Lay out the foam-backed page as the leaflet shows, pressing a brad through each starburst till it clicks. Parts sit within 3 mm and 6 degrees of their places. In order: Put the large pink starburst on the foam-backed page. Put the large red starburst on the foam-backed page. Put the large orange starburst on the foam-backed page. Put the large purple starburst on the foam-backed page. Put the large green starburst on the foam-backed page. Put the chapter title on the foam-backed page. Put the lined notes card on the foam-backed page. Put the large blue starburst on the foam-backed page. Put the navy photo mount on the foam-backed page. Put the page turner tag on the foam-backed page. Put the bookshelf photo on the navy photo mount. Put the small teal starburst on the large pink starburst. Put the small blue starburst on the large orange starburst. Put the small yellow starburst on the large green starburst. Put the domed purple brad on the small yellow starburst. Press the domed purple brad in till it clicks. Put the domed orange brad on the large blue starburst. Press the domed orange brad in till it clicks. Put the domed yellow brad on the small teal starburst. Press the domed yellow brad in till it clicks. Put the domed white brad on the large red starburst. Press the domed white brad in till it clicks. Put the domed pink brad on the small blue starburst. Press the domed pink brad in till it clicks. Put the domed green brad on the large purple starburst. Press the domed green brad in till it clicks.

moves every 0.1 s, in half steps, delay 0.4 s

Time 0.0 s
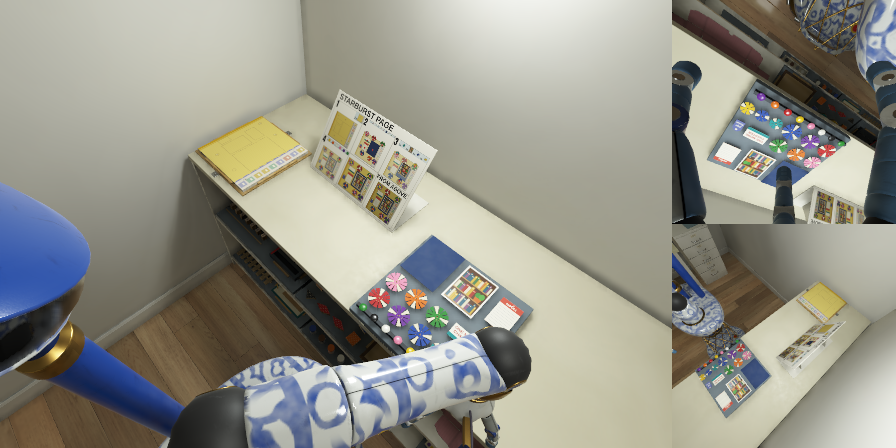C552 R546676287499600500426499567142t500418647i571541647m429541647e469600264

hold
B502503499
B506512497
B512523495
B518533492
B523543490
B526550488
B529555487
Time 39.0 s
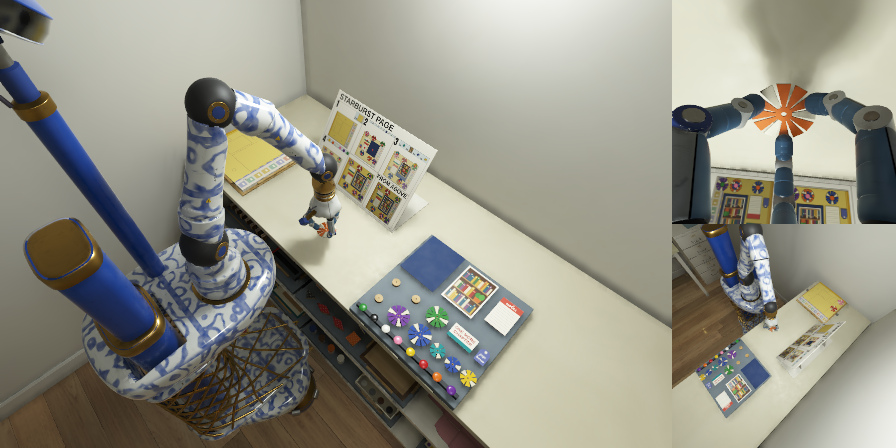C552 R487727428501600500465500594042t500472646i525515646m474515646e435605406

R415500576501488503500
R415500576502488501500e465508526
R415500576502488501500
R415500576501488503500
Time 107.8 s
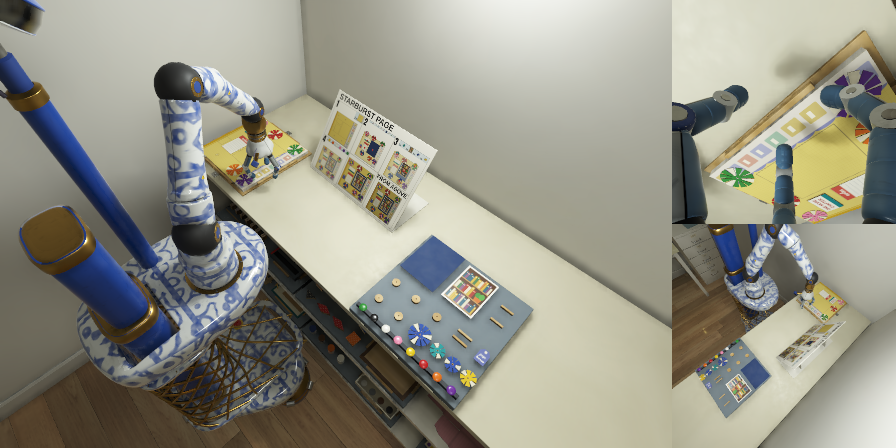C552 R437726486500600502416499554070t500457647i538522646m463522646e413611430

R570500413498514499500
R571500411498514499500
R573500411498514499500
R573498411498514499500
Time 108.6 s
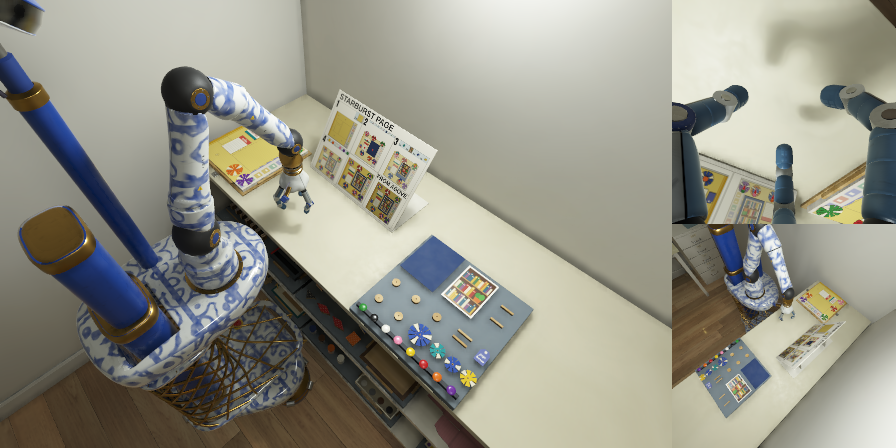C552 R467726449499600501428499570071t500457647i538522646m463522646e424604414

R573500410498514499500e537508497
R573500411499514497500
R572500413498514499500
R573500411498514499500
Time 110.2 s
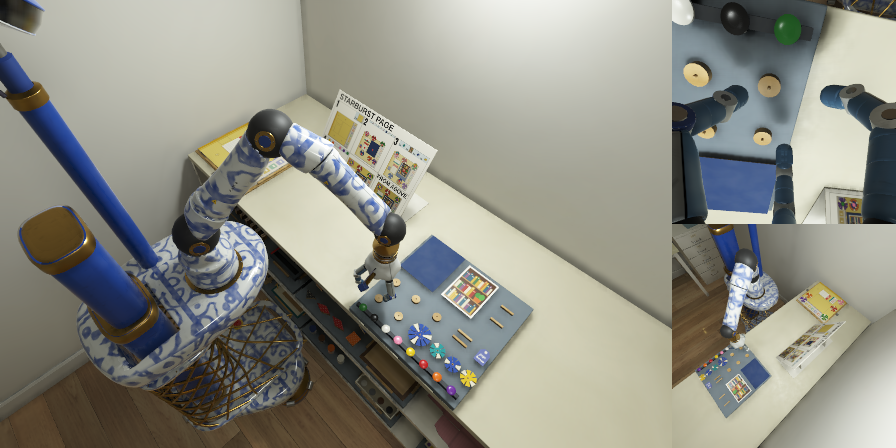C552 R526726376499600500461500592071t500457647i538522646m463522646e464619401

R562500423499512497500
R547500440499508497500
R533500461501506498500
R518500481
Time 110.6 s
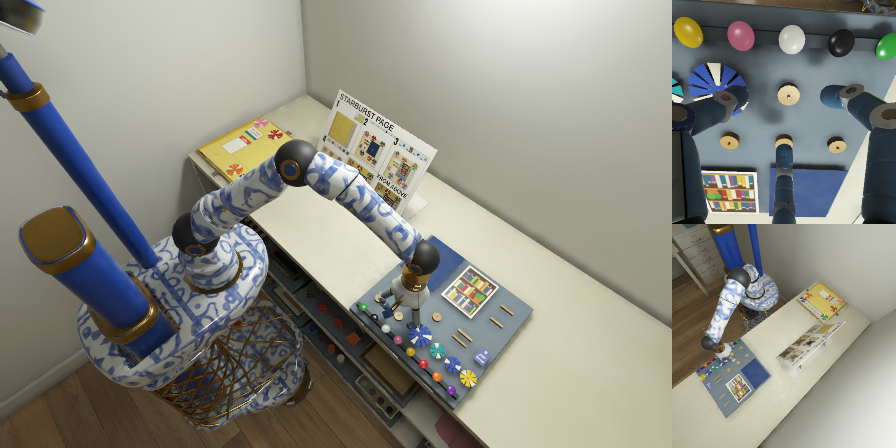C552 R543726355499600500472500596071t500457647i538522646m463522646e477631392

hold
hold
hold
R497514503
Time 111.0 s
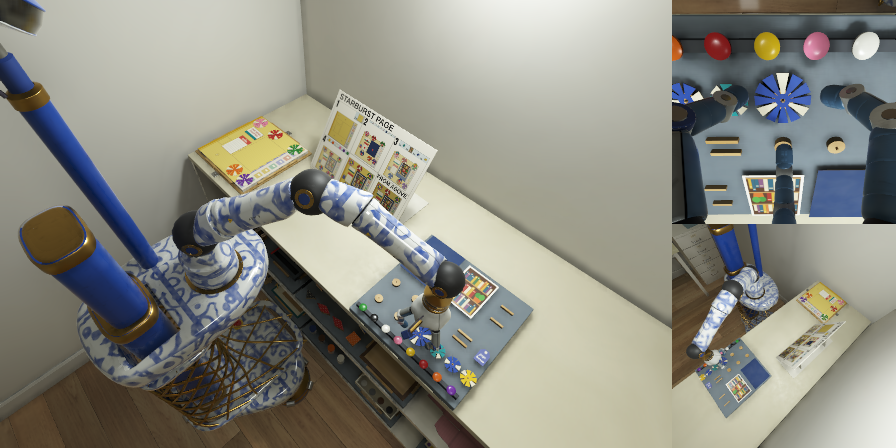C552 R552726343499600500477499597071t500457647i538522646m463522646e484641382

R495530507499500497500
R496532505
R497524501
R498512499
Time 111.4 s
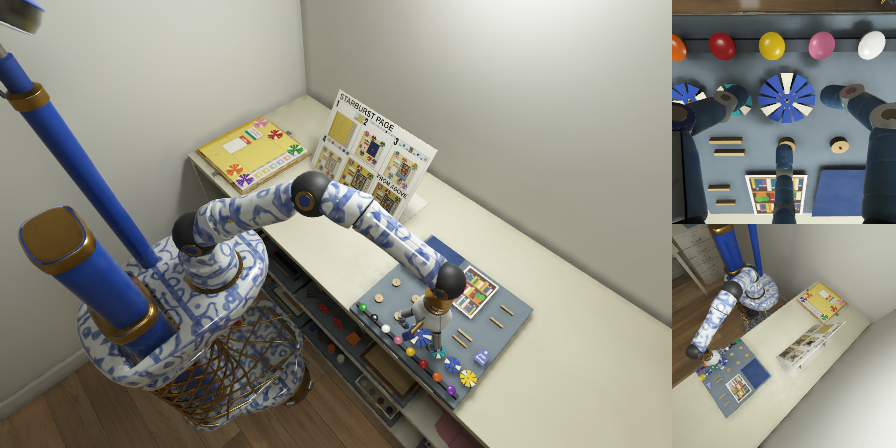C552 R553727343500600500477500597071t500457647i538522646m463522646e484642381

R500504500
hold
Rt500506500i495497500m504497500
Rt500511500i491494500m509494500
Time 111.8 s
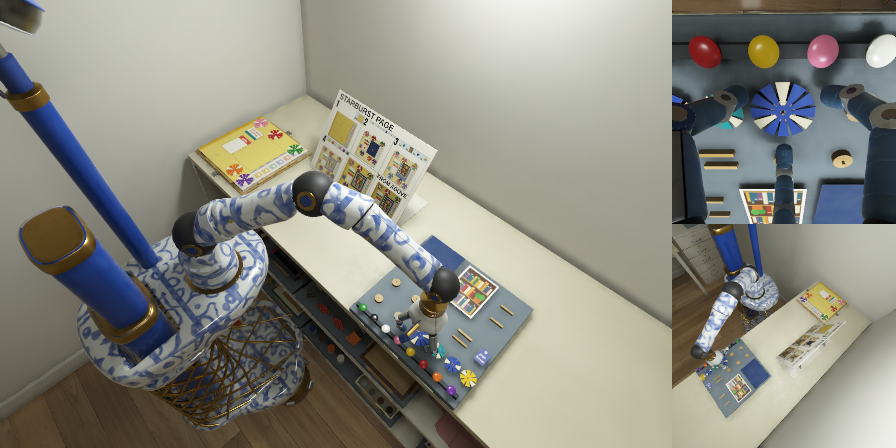C552 R552733344501600500477500597071t500457647i538522646m463522646e485643382

Rt500512500i490494500m510494500
Rt500512500i490494500m510494500
Rt500506500i498499500m502499500
Rt500503500
Rt500503499i495497499m505497499
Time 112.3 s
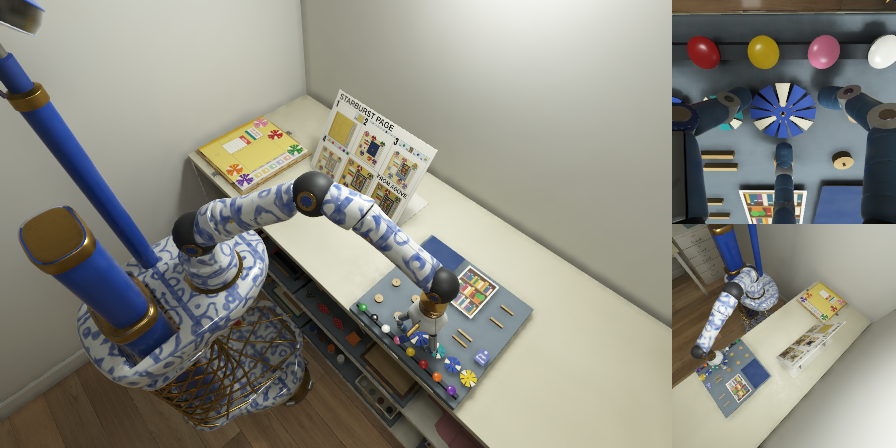C552 R552733344501600500477500597062t500462647i534520646m466520646e485643382

Rt500505498i493496498m507496498
hold
hold
hold
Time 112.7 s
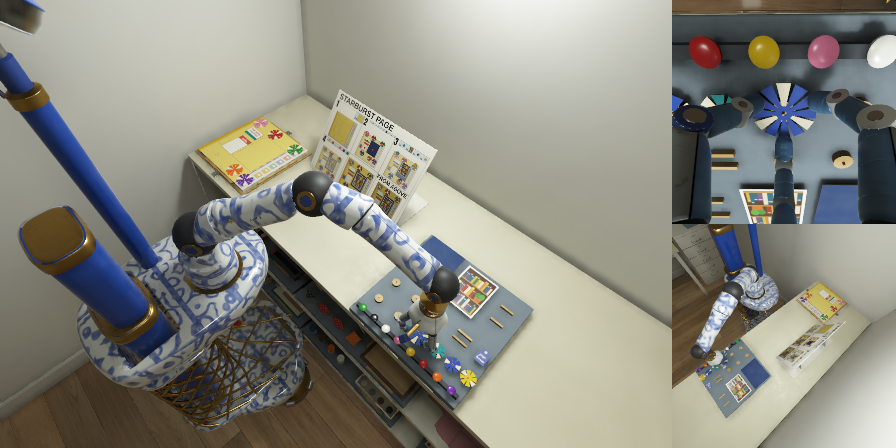C552 R552732344501600500477500597046t500472647i528516646m473516646e485643382

R500500500
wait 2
R500496500
R500490500
R500482500
R499476504
R486474514500502500500e491480520
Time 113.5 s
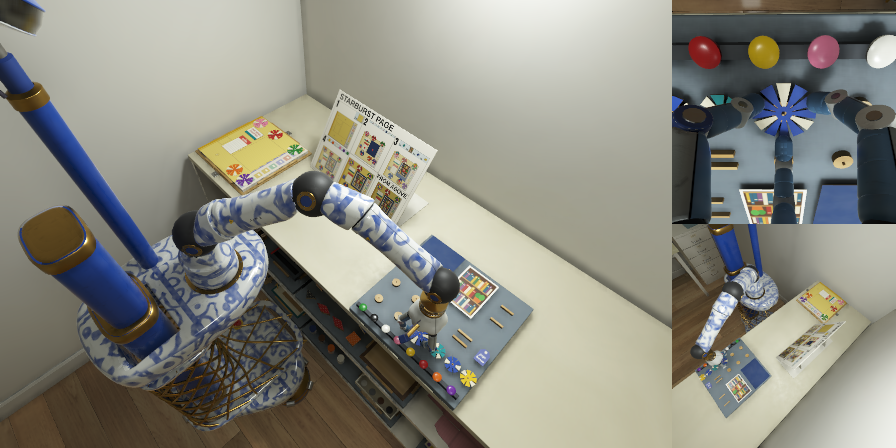C552 R552732344501600500477500597044t500472647i527515646m473515646e485643382

R469478531499504502500
R451486554499508502500
R434494572500512500500
R424498581500514500500
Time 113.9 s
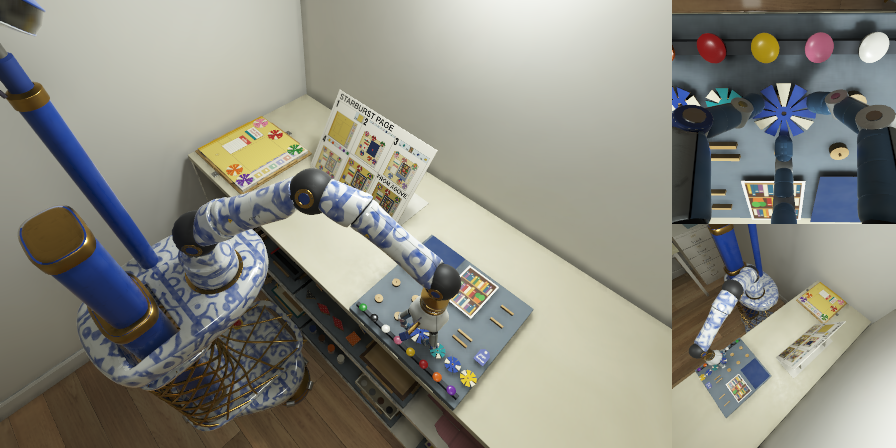C552 R552728344501600500478500597044t500472647i527515646m473515646e484641382

R419498583501514503500
R421498584501514503500e442450554
R421500584499512502500e440456553
R421500584499512502500e437460545
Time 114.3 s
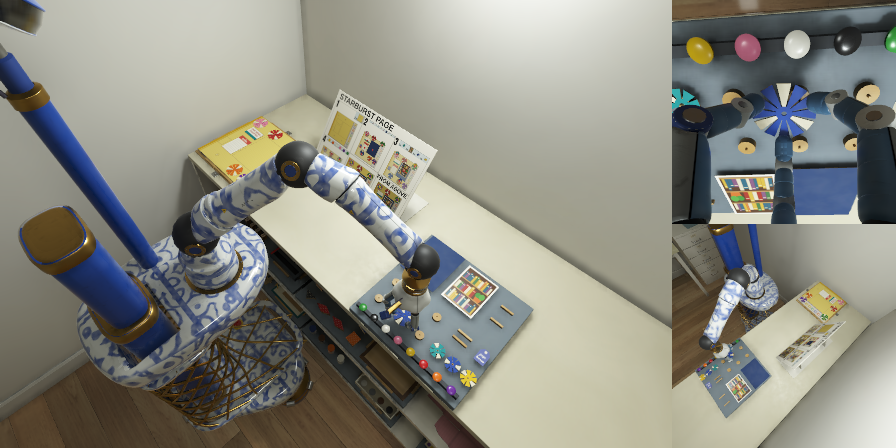C552 R542726354501600500483501599044t500472646i527515646m473515646e477631392

R421498582501514503500
R423498583501514503500
R424498581499514502500
R421500582499514502500
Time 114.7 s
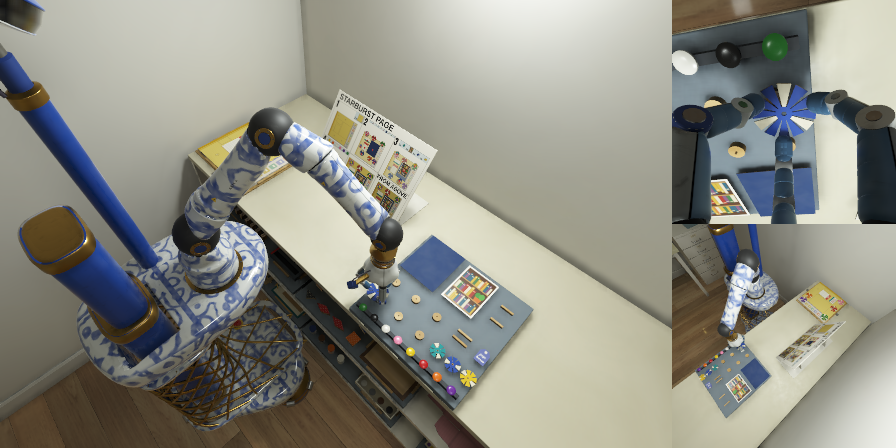C552 R524726374502600500494501600044t500472646i527515646m473515646e464619403

R421500582501514503500
R423498583501514503500e435478515
R425498583501512503500e436480513
R424500585501512503500
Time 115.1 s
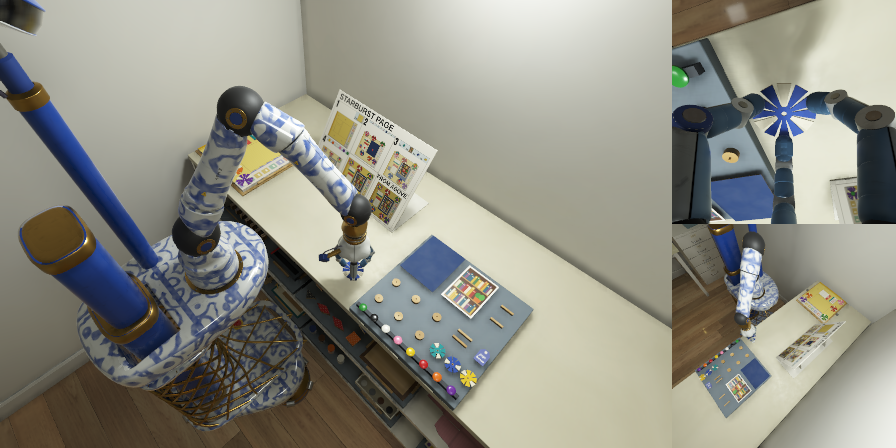C552 R509726389501600500503500600044t500472646i527515646m473515646e449611409

R426500588502514501500
R432498588500514500500
R433498591502514501500
R433500591501514503500
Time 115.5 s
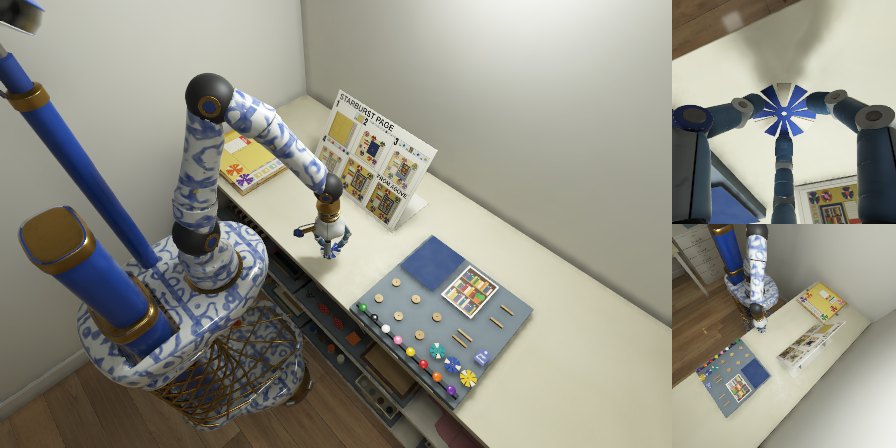C552 R491726409501600500514500599044t500472646i527515646m473516646e435606412

R432500588501512503500
R429500585502512501500e461500514
R424498581502514501500e457500512
R419498577502514501500
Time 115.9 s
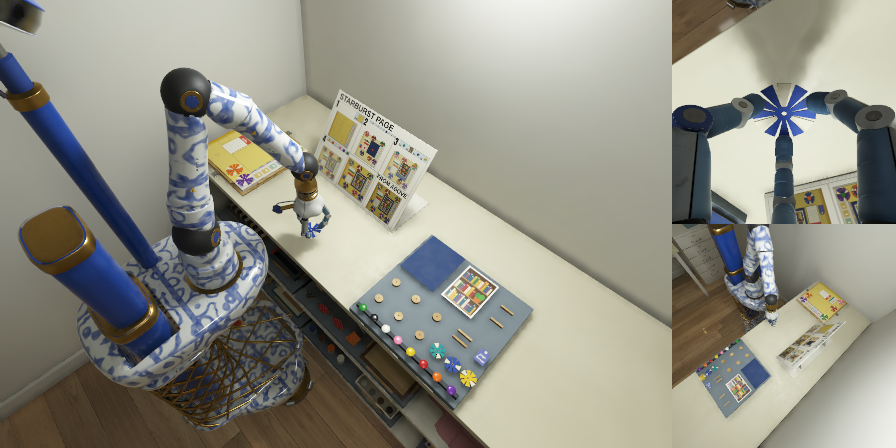C552 R478726426501600500524500597044t500472646i527515646m473516646e424604412

R418500574502514501500
R416500574502514501500
R415500576502514501500
R417500576502514501500
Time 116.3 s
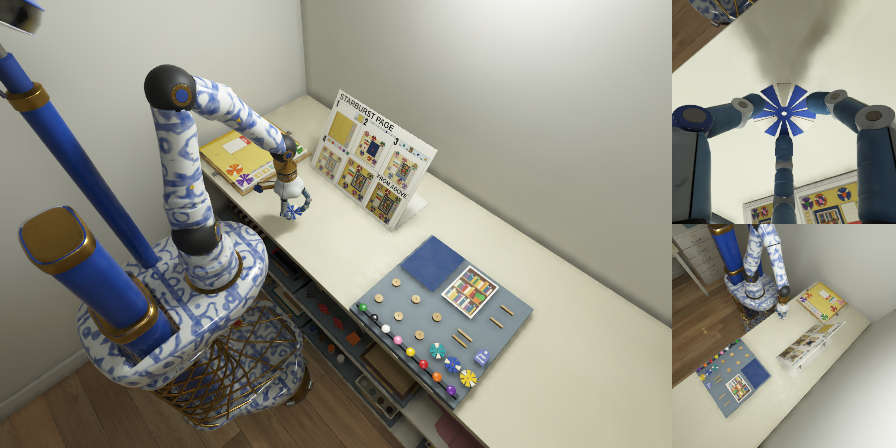C552 R460726446501600499534501594044t500472646i527515646m473516646e415604415

R420500580503512503500
R423500583503514503500e454520534
R423500585501514503500
R422500587502514501500
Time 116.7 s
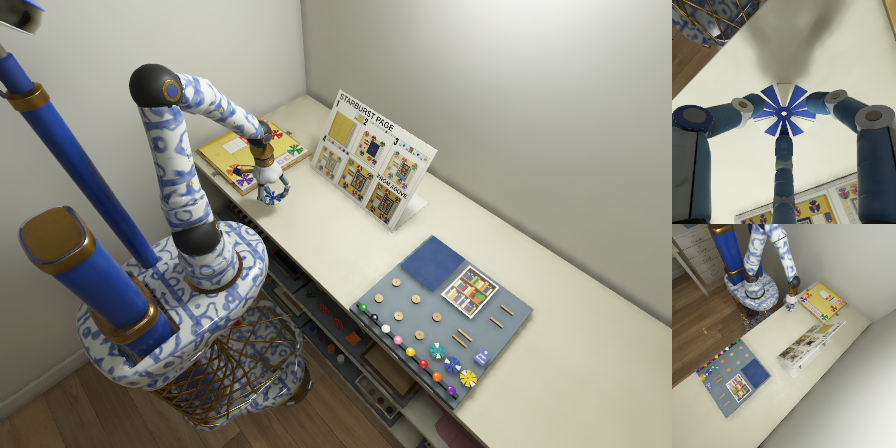C552 R442726461501600499544500590044t500472646i527515646m473516646e407605418

R425500583502514501500
R425500583502514501500
R424500585502514501500
R424502585501512503500e456542539
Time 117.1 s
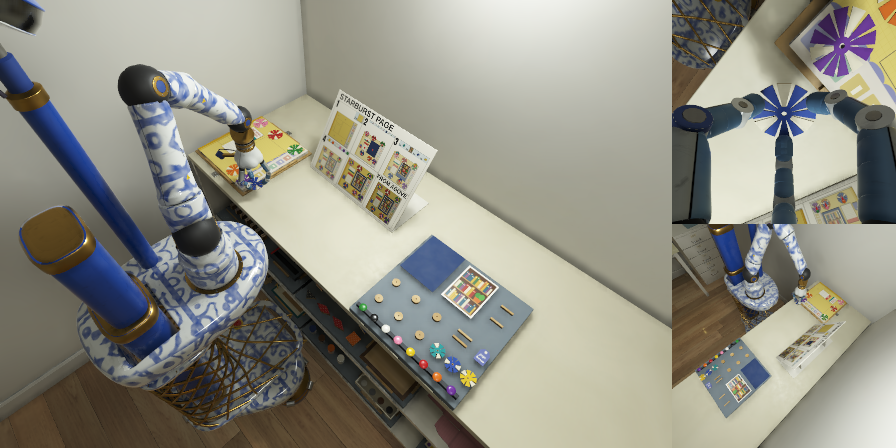C552 R425726479500600499553500585044t500472646i527515646m473515646e397609425

R424502585503512503500
R423502585504514501500
R425500583502514501500
R431500579502512501500
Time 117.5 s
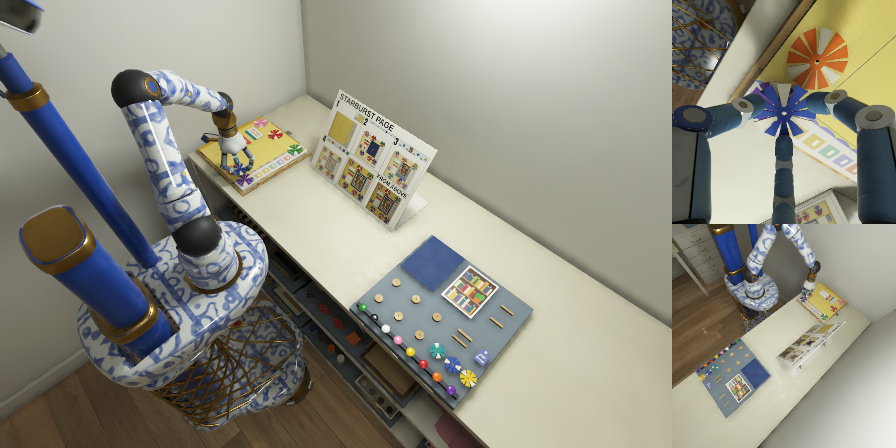C552 R409726496501600499561500579044t500472646i527515646m473515646e388616432

R437502573501512503500
R452502557503510503500
R469500540504506501500
R484500520502502501500
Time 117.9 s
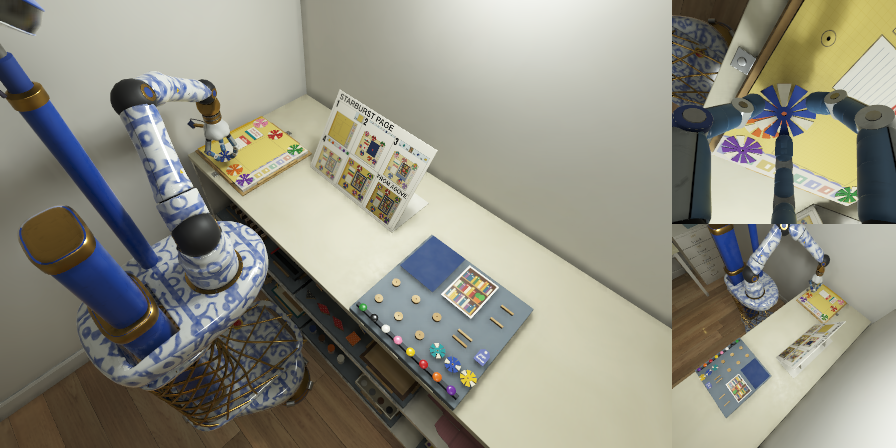C552 R392726513501600499568500573043t500472646i526515646m474515646e379626441

hold
hold
hold
R499514502e492510504
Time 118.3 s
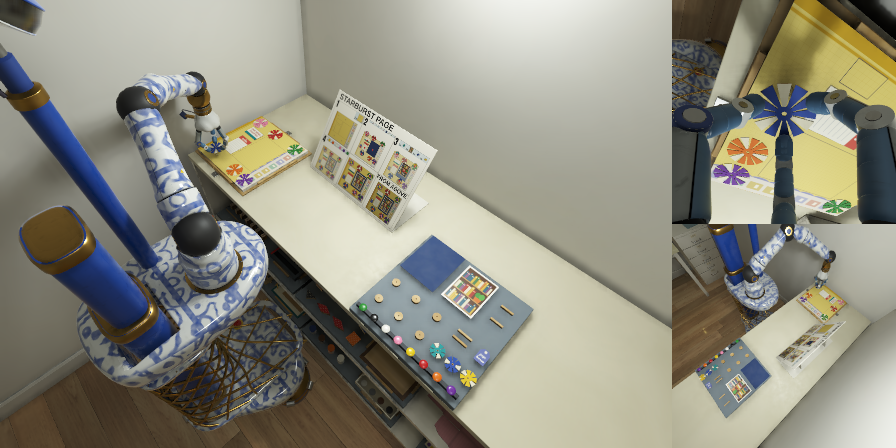C552 R383726523500600500573500569043t500472646i526515646m474515646e376635447

R499528504
R499532504
R500528500
R501524498502500501500
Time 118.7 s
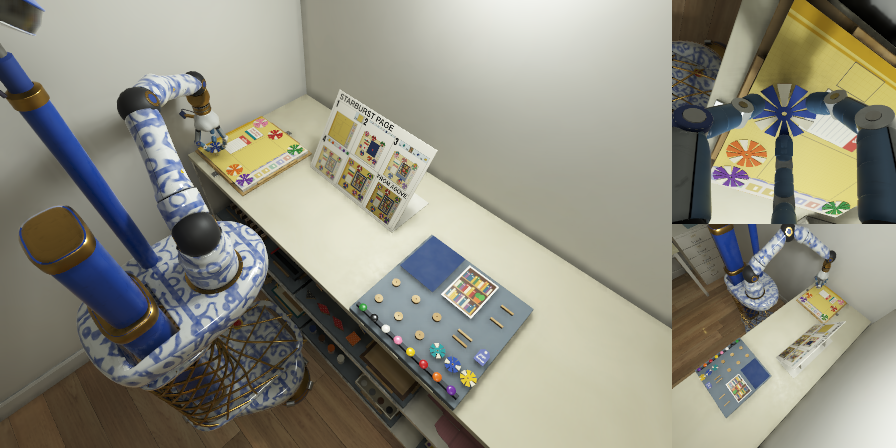C552 R382727524500600500573500569043t500472646i526515646m474515646e376636448

R500518500
R500508500
R500502500t500504499
Rt500500499i498499499m502499499
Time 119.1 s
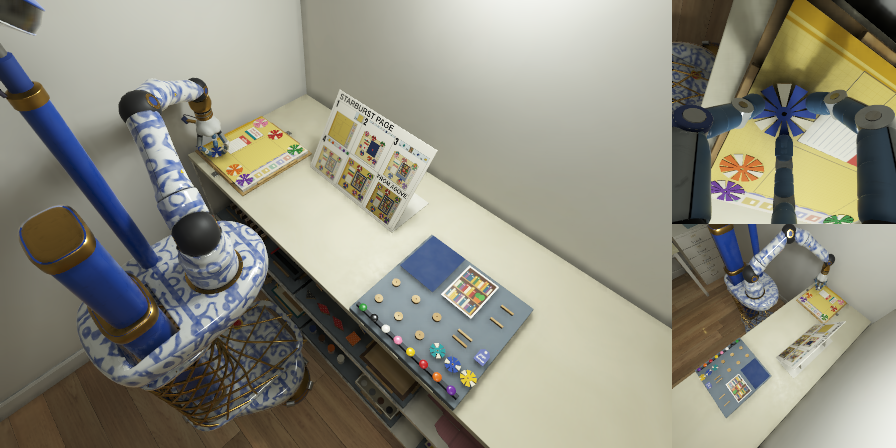C552 R382733524500600500572500569043t500472646i526515646m474515646e375639449

Rt500494500i503502500m497502500
Rt500489500i507504500m493504500
Rt500489501i508505501m492505501
Rm493504501
Rt500498500m497501500
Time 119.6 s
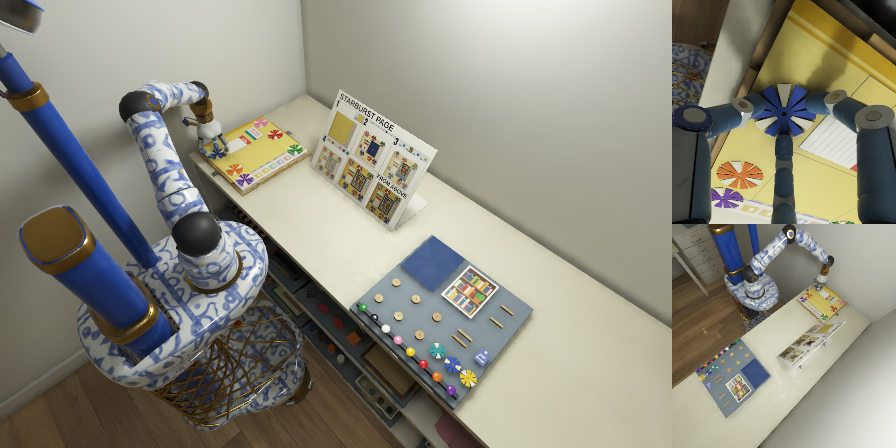C552 R382735524500600501572500569043t500472646i526515646m474515646e375639450

Ri501500500
hold
hold
R500494500
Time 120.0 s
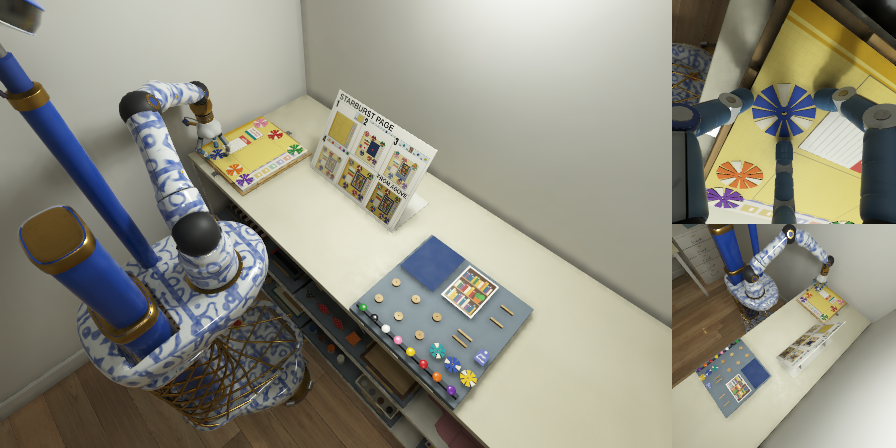C552 R382735524500600501572500569061t500461647i533519647m467519647e375639450

R500490500
R500482500
R503476499
R511468493500496500500
R525464484498490499500t500497500i502502500m498502500
R553472464497478501500t500491500i507505500m493504500
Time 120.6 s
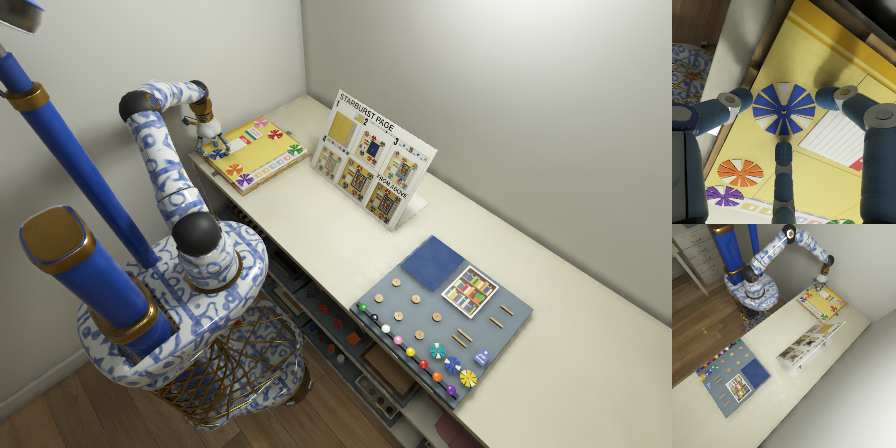C552 R382734524500600501572500569062t500461646i534519647m466519646e375639450

R579490448497468501500t500486500i512507500m488507500
R595498439500462500500t500483500i515509500m485509500e539452474
R597498437500460500500t500482500i516509500m484509500
R595498437498460499500t500483500i516509500m484509500
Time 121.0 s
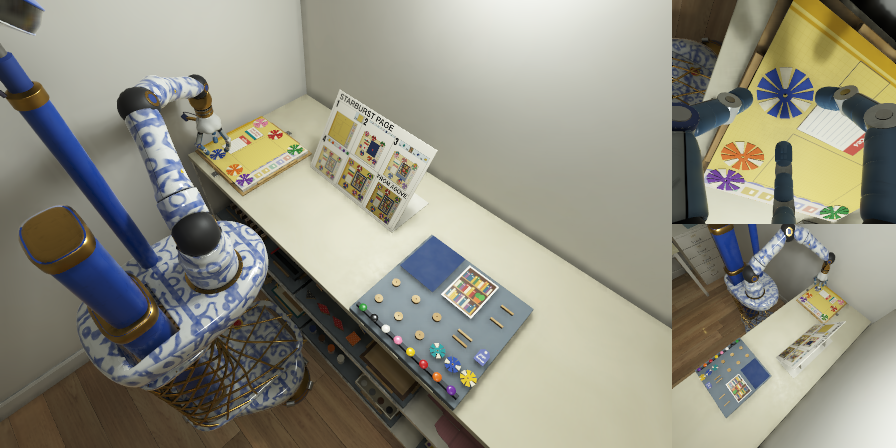C552 R385728523500600501570500571063t500461646i534519647m466520646e376635447

R597498437498460499500t500482500i516509500m484509500
R595498439498460499500t500482500i516509500m484510500
R595498439498460499500t500490500i512507499m488507499
R595498439498462499500t500495500e547478483
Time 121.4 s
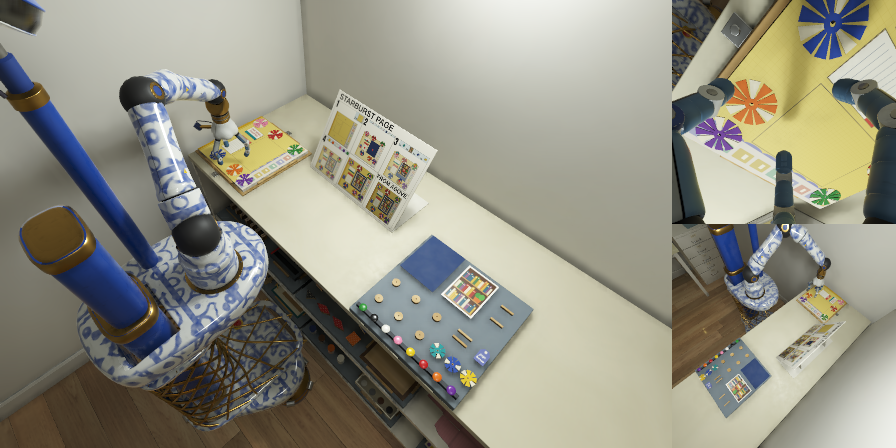C552 R403727511499600501550500587099t500442647i549529647m451528647e385624442

R597500437498462499500t500496500m498501500
R595500439498462499500t500498500
R596498439498460499500
R596498439498460499500
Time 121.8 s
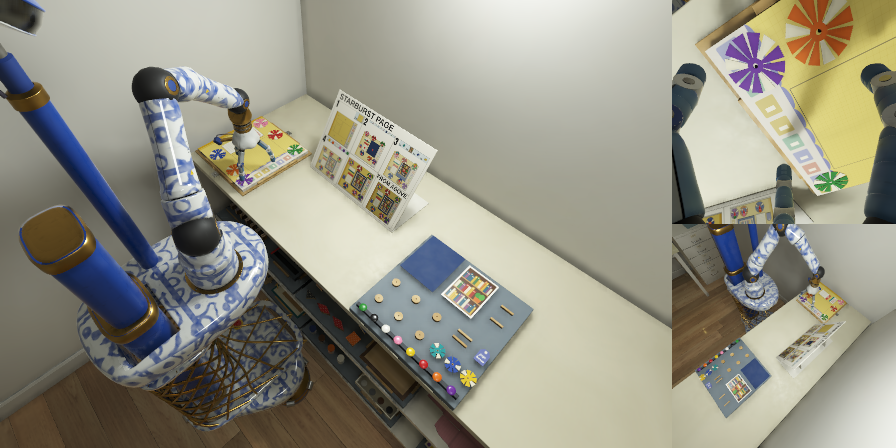C552 R421726499498600500526500597140t500422647i567539647m433539647e398617437

R595500439498460499500
R595500439498462499500e547494487
R595498439500462500500e546498489
R594498440500462500500
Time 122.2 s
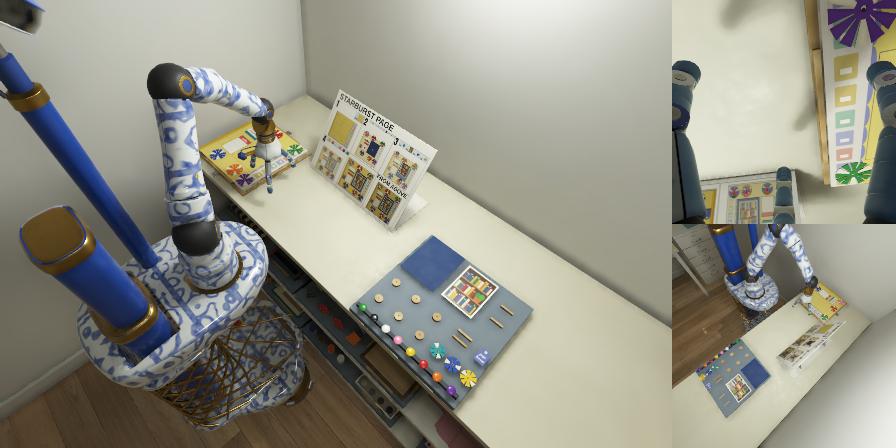C552 R444726485498600500494500600142t500418647i571541647m429541647e409612433

R594500440500462500500
R594500440498460499500
R596500439498460499500
R596500439500460500500
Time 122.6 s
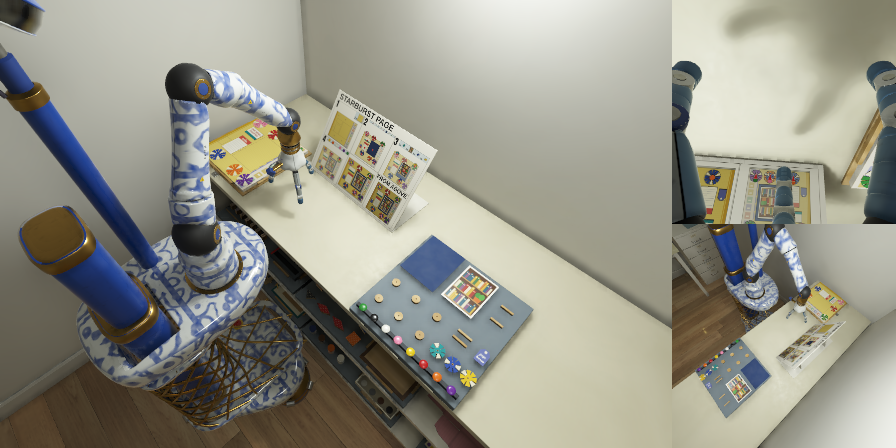C552 R464726472498600499465500594142t500418647i571541647m429541647e420611430

R595498439500462500500e555512490
R597498437500462500500e555516490
R594500440500462500500e558520487
R596502439500460500500e562522482
